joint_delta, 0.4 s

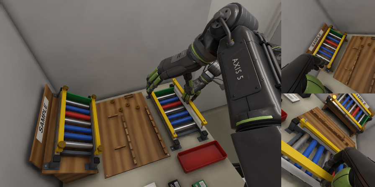R joints 54 75 -73 136 45 -51 36, 380 -207 117, 9 -2 -100, 82 57 6, 13, tips 15 31 124, 24 59 125, 6 59 125, -10 43 56, -22 42 51. L joints 124 32 -82 101 89 -97 69, 456 90 459, 0 0 -100, -100 0 0, 96, tips 15 12 123, 21 -106 124, 4 -106 125, -13 -107 122, -28 -104 102. Torso joints 465. Base. Camera 419 442 782, 26 -67 -70, -95 -30 -6

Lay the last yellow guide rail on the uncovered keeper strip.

R500500499490520509490487t501516495i499493498m500491496r500500500l501499500 B500500500
